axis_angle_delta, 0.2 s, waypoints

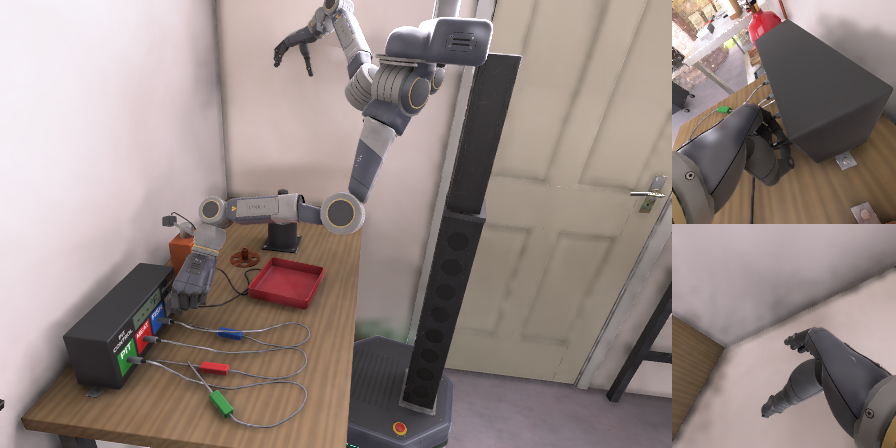R 498 -140 523, 20 -30 -93, 98 12 17, 96, tips 15 -12 123, 21 106 124, 4 106 125, -13 107 122, -28 104 102. L 466 521 33, 18 4 -98, 25 -97 0, 0, tips 18 -36 106, 18 -57 108, 7 -45 62, -10 -44 56, -22 -42 51. Base. Camera -54 1082 629, 26 -86 -45, -94 -32 7

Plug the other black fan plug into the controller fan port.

right position: 0.0 0.0 0.0
left position: 0.4 0.1 0.0; rotation: 0.16 -0.09 0.98 0.4; gripper: 0.1; thumb: 0.1 -0.8 -0.4; index: 0.2 0.8 -0.4; middle: 0.0 0.0 0.0; ring: 0.0 0.0 0.0; little: 0.1 0.1 0.1
